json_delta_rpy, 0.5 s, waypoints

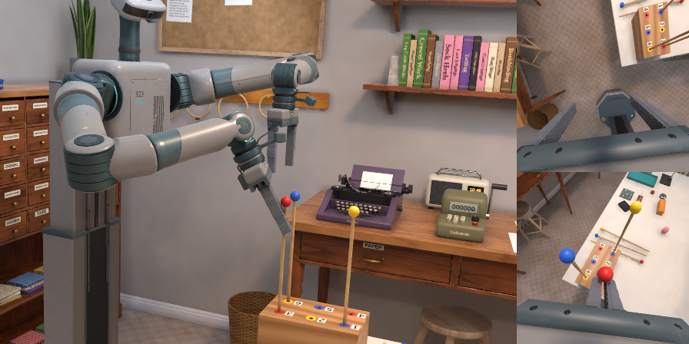R 662 -219 321, 47 17 -87, 34 -94 1, 7. L 509 118 404, 0 0 -100, 0 -100 0, 128. Camera 1140 -1490 705, -39 90 -19, 91 41 5

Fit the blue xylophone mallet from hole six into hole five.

{"right": {"position": {"x": -1.5, "y": -0.8, "z": 8.9}, "rotation": {"roll": 0.7, "pitch": 0.4, "yaw": -0.1}, "grip": 0.30}, "left": {"position": {"x": 0.2, "y": 0.6, "z": -0.2}}}
